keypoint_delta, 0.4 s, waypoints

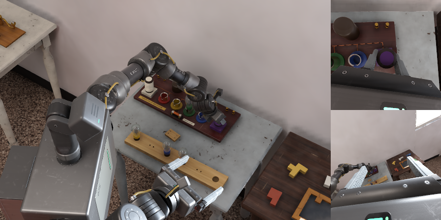R 74 1078 697, 66 32 68, 69 12 -72, 110. L 213 1718 1410, 39 87 31, 63 0 -78, 42. Base. Camera 1798, -1 76 65, 100 1 0

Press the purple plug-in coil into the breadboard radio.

R500500500 L500510499496499506503499496 B500500500
